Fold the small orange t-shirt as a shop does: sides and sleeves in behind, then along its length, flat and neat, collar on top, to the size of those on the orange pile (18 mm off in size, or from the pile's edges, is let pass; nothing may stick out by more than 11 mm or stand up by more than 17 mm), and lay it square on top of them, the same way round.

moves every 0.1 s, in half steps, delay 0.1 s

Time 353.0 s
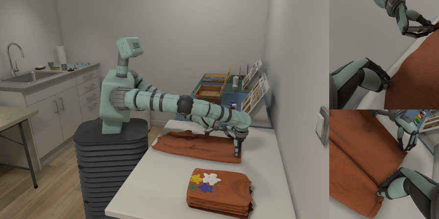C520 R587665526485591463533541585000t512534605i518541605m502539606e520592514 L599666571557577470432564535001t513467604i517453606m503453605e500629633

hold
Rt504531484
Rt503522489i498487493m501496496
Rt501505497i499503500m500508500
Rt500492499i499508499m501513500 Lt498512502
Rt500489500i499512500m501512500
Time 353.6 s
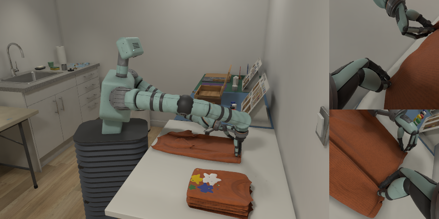C520 R587665526485591462533541585000t512535604i518544606m502543605e520592514 L599666571557577470432564535001t513467604i517453606m503453605e500629633

Rt501488501i500511500m502510500
Rt500495500i500506500m501505500
Rt500499500i500501500m500502500
hold
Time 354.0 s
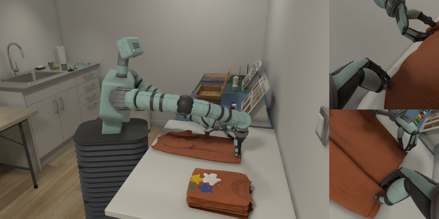C520 R587665526485591462533541585017t512524604i517554605m503554605e520592514 L599666571557577470432564535002t513468604i517453606m503453605e500629633

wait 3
R503490517 L497476505t499519502i500494500m500494500
R508484530 L497456507t499527501i500488500m500488500
R504478524504504497500 L492456507502506501500t500522499i500487500m500487500e525478545
R495474511507508494500 L488462512503510504500t501503499e528468548
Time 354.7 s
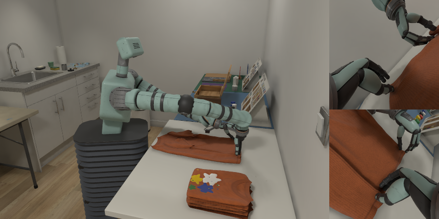C520 R589664529484591463533541585017t512525604i517554605m503554605e521591517 L599662571557577471432564535023t512483606i517448605m503448605e501629638

R489472499508510493500 L480464519504514506500t501493499e527466559
R489470495510512493500 L470466526506516507500t501490500
R489468495511512494500 L462472538506518507500
R488468492512512493500 L456474548505518509500t500497500
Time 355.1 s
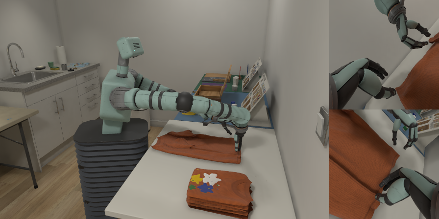C520 R588659530486594468540535585017t512525604i517554605m503554605e519586510 L596656574552579468433561542034t513486605i517440605m503439605e507622652

R487468490512514493500 L448478551507518510500
R485468489512514493500 L443480551507520510500
R484472486512514493500e477480469 L444484549507520510500
R481476484512516493500e476484467 L446490545507520510500
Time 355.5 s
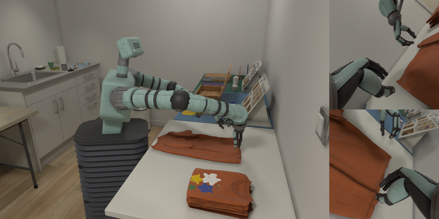C520 R586652527489597480551523583017t512525604i517554605m503554605e513581500 L584651585542584466436554555030t513482605i517439605m503439605e509613672

R478480481514518489500 L446494541509522509500
R473484477516520485500 L448494535510522507500
R467486471514520484500 L451494534510522507500
R462486467514520484500 L450494532512522508500
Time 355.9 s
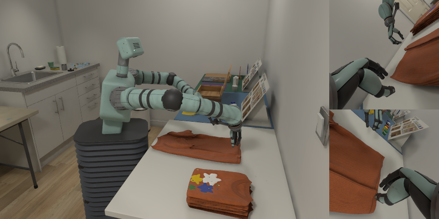C520 R582648523495600491564510577017t512525604i517554605m503554605e505577490 L572650594531589466443546568030t513482605i517439605m503439605e508601684

R458486463514518484500 L451494530510520507500
R454488461513518486500 L453496529510520507500
R452490460512518488500 L454496527510520507500
R451490457512516488500 L456494528510520507500
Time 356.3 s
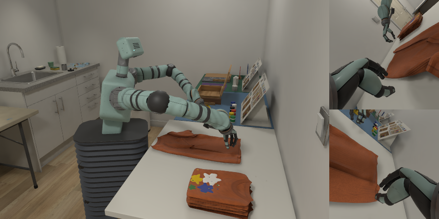C520 R574646515507600502575494566017t512525604i517554605m503554605e490575478 L561650600522593469451538579030t513482605i517439605m503439605e506586689

R451492455512516488500 L457494526508518506500
R449492454510516487500 L458494524508518506500
R448494456510516487500 L457496522508518506500
R452496460510514489500 L461496522508516506500
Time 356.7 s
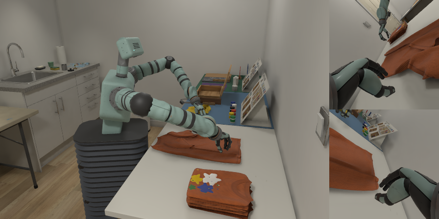C520 R564645505517598509581481555017t512525604i517554605m503554605e475574470 L551650606513595473461530587030t513482605i517439605m503439605e504572688

R472498476507508494500 L476496513505510503500
R490498493
hold
L499498502
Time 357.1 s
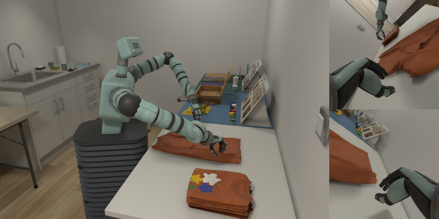C520 R558645499523596513584474548017t512525604i517554605m503554605e466573467 L546650609509597476467526591030t513482605i517439605m503439605e503566686

hold
hold
R497494501 L498498499
R497494501 L499500497
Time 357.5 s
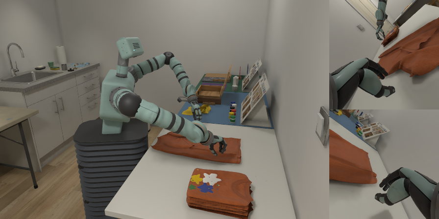C520 R558645499523597513584474548017t512525604i517554605m503554605e466573467 L546650609509597476467526591030t513482605i517439605m503439605e503566686

L499498497
L498498499
hold
hold
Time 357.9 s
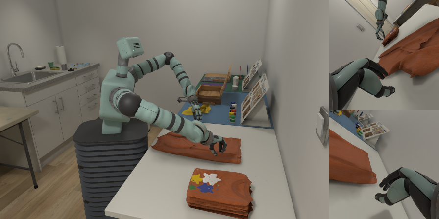C520 R558644499523597513584474548017t512525604i517554605m503554605e466573467 L546650608509597476467526591030t513482605i517439605m503439605e504566686

R504500515498502504500t500504500i500497500m500497500
R512506530497502505500t500505500i500496500m500495500
R518510537496504505500t500505500i500496500
R517512534495504506500t500504500i500495500m500495500
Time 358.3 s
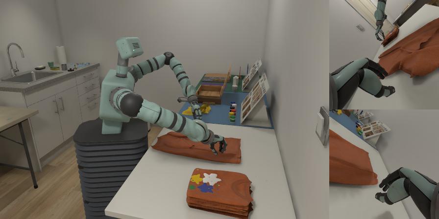C520 R559645502521597512585476548012t513527604i517552605m503552605e469574468 L546650608509597476467526591030t513482605i517439605m503439605e504566686

R517514534497504507500t501506498i500496499m500498499
R516518536497504507500t500501500i500498500m500498500e554486525
R515520538497504507500t501506498i500496498m500498499e568462543
R515518534497504507500t500498501i500500501m500500501e574452554
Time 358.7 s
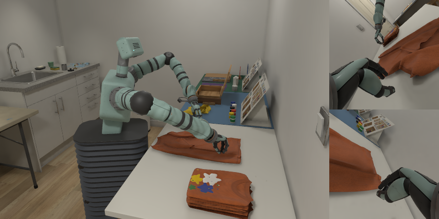C520 R563650509516598509587482546002t513533604i517547605m503548605e478572472 L546650608509597476467526591030t513482605i517439605m503439605e504566686

R514518526495504506500t500503499i500498499m500499500
R513522524495506506500t501511496i500493497m500496498
R510524520495506506500t500498501i500501500m501500500
R509522518496504505500m500501501
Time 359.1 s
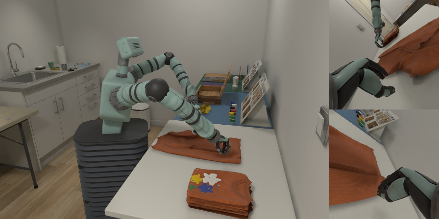C520 R567655516511599506589488543000t513536603i517544604m503546604e493563484 L546650608509597476467526591030t513482605i517439605m503439605e504566686

R503516512496504503500
Ri500501501
hold
hold
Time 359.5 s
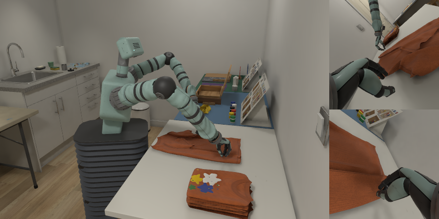C520 R569659518508600504590491542002t513532604i517547605m503547605e498563488 L546650608509597476467526591030t513482605i517439605m503439605e504566686

hold
R497496501500500500500
R497500501
R499504502
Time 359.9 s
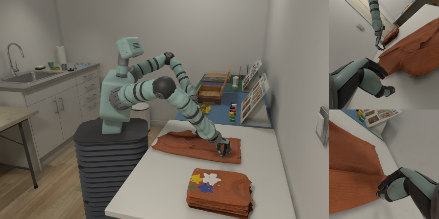C520 R568659518508600504590491542003t513532605i517547606m503547605e498563488 L546650608509597476467526591030t513482605i517439605m503439605e504566686

R499506502
R496506503
R496506503
R497506501
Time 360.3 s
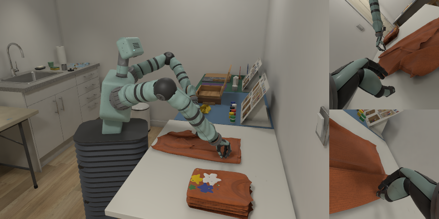C520 R569661518508600504590491542003t513532605i517547606m503547605e499565488 L546650608509597476467526591030t513482605i517439605m503439605e504566686

R497506501
R496506503
R496506503
R497506501e501516494
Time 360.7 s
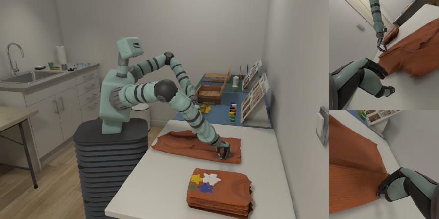C520 R568663518508600504590491542003t513532605i517547606m503547605e499566488 L546650608509597476467526591030t513482605i517439605m503439605e504566686

R499506502
R497506501
R496504503
R496506503
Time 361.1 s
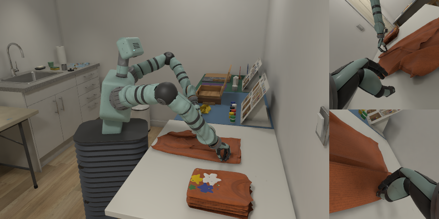C520 R568666518508600504590491542003t513532605i517547606m503547605e499569487 L546650608509597476467526591030t513482605i517439605m503439605e504566686

R497508501
R499496502
R499496502t500499500m500501500
hold
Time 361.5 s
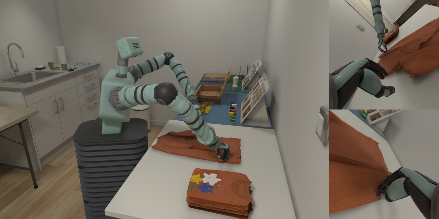C520 R568666518508600503590491542002t513532604i517547606m503547605e500569487 L546650608509597476467526591030t513482605i517439605m503439605e504567686

hold
hold
hold
hold
Rt500499501
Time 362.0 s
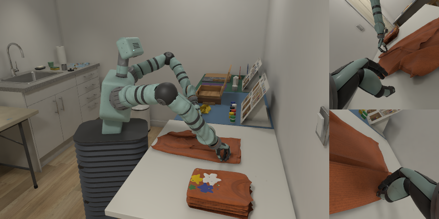C520 R568666518508600504590491542003t513532604i517547606m503547605e500569487 L546650608509597476467526591030t513482605i517439605m503439605e504567686

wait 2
Ri501501499
hold
Ri500501500
Ri500500501
R497494501
R497488501
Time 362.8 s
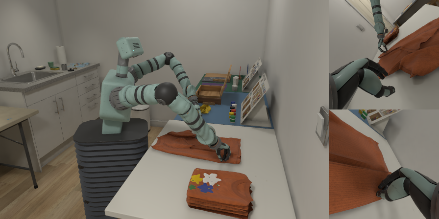C520 R568666518508600504590491542003t513532605i518548605m503547605e500569487 L546650608509597476467526591030t513482605i517439605m503439605e504567686

R497484501
R497478501
R497476501
R497476501
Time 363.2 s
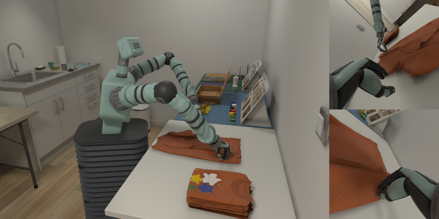C520 R568663518508600504591491542004t513531605i518547606m503548605e499567487 L546650608509597476467526591030t513482605i517439605m503439605e504566686

R497478501
R499482502
R499488502
hold
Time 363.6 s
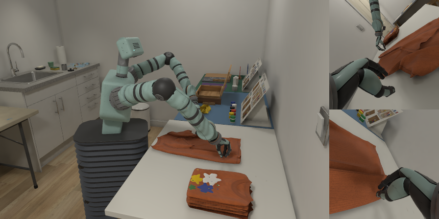C520 R568660518508600504590491542004t513531605i518547606m503548605e497564487 L546650608509597476467526591030t513482605i517439605m503439605e504566686

hold
hold
hold
R507486519500494500500t500497500i500503500m500503500 L496498500502508501500t500501500i500499500m500499501
R519476535500490500500t500492500i500509500m500508500 L494498499504516500500
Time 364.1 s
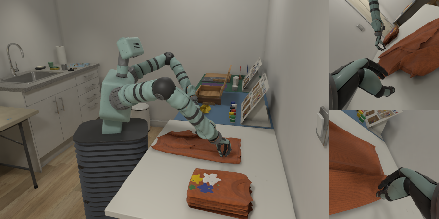C520 R569659518508600504590491542004t513531605i518547606m503548605e497564487 L546650608509597476468526591030t513482605i517439605m503439605e504566686

R525476541500490500500t500489500i500512500m500511500 L494498499504518500500m500499500
R524476542500490500500 L492498498504518500500
R525478545500488500500t500494499 L490500498506518501500
R527480546500488500500 L493500497506520501500
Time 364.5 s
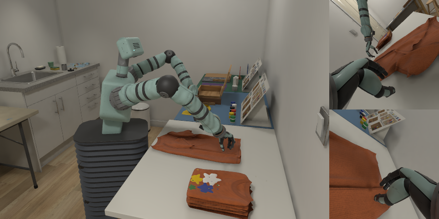C520 R574654527507600504586492550025t512521605i518559606m503558605e501563492 L545650608505598479481522596032t513483605i517438606m503438605e505562679

R527482546499488502500 L491502496506520501500
R526484548499488502500 L491502496506522501500
R527486550500486500500 L490502498506522501500
R529488551500486500500 L489500495506522501500e509510480
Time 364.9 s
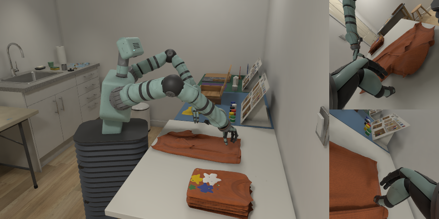C520 R581651538506600505581493558028t512519604i518560606m503559605e506564497 L543652607501598483496517598032t513483605i517438606m503438605e506560672

R531492552500488500500 L489502495506522501500e510516487
R530496554500488500500 L488504497504524500500e509514485
R528498553498488499500 L488504497505524498500e509512480
R526504552498490499500 L488506497505522498500
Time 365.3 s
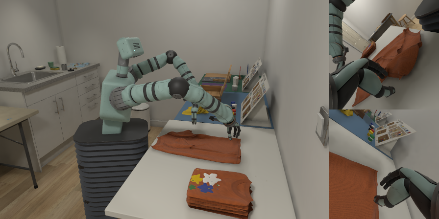C520 R588651549504600505575494566028t512519604i518560606m503559605e512568504 L541653606498599487514513598032t513483605i517438606m503438605e507561668

R526506552500490500500 L487504494505522498500
R525508549500490500500 L487506494505522498500
R524512547498492499500 L487506494505522498500e507522490
R525514545498492499500 L488506497505520498500e507520494
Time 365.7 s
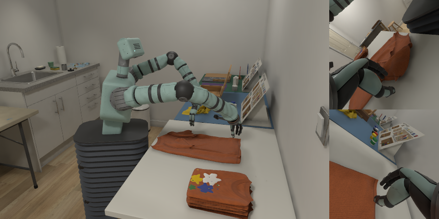C520 R594653560503600504570495571028t512519604i518560606m503559605e518574513 L539655604498600492531508595032t513483605i517438606m503438605e509563663

R523516546498492499500 L487508499503518499500e509520486
R520522542499492502500 L488510497503518499500e507520490
R521518541500492500500 L489506495504518497500e506516487
R518520537498492499500 L489506495505516498500e505514485
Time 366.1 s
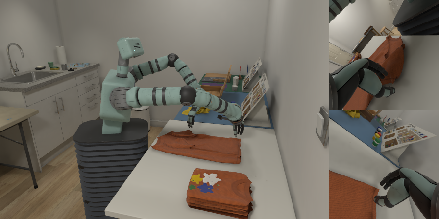C520 R599657569502600503566496575028t512519604i518560606m503559605e523583524 L537657604498600495543506590032t513483605i517438606m503438605e510566662

R508510521 L493502497503510499500e503510488
R498500508 L496500500500504500500
R495494502501500498500
R496496500
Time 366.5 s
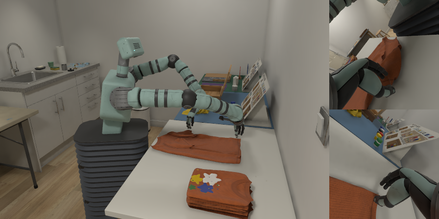C520 R602661574502600503563497578028t512519604i518560606m503559605e524590531 L536658603498600497550504586032t513483605i517438606m503438605e510567660

hold
hold
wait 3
R494496499 L499498502
hold
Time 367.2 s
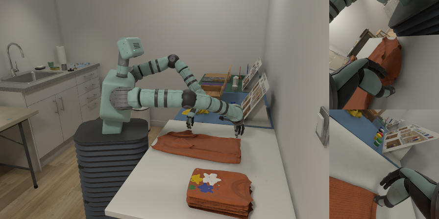C520 R602661574502600503563496578028t512519604i518560606m503559605e524590531 L536658603498600497550504586032t513483605i517438606m503438605e510567660

hold
hold
R496498500500498500500 L496500498
R494502499497496501500 L495506497
R493506497497494501500 L495510497
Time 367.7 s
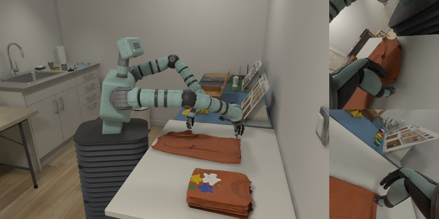C520 R602661573502600503562496578028t512519604i518560606m503559605e524590531 L536659603498600497550504586032t513483605i517438606m503438605e511567660

R493508497499492502500 L495512496
R492508498497492501500 L495512496
R492506498497492501500 L494514495
R492506498497492501500 L494514495
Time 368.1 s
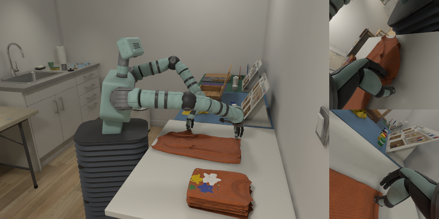C520 R602663573501600501558498581028t512519604i518560606m503559605e524593532 L536662602498600497550504586032t513483605i517438606m503438605e511570659

R493508497498492499500 L494512495
R492506498500492500500 L495510497
R492502498499494502500 L496508498
R494500499 L496502498
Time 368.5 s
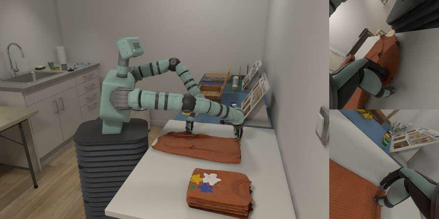C520 R601666572500600501553499585028t512519604i518560606m503559605e524596533 L535665601498600497550504586032t513483605i517438606m503438605e512572658

hold
hold
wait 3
L497498501
R493498501 L497500501
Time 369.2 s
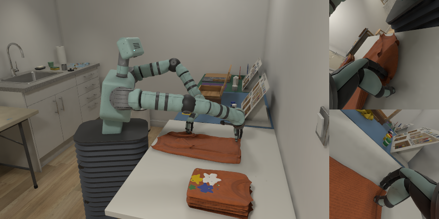C520 R601666572500600500552500585028t512519604i518560606m503559605e524597534 L535666600498600497550504586032t513483605i517438606m503438605e512573658

L497500501
R494498499 L497500501
R496498500 L497500501
R495500502 L497502501
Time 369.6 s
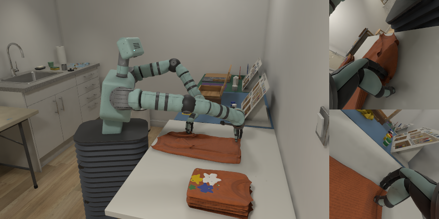C520 R601667572500600500552500585028t512519604i518560606m503559605e524598534 L535666600498600497550504586032t513483605i517438605m503438605e512573658

hold
R494498499t500501501 L497502501
Rt501501501 Li501500500
hold
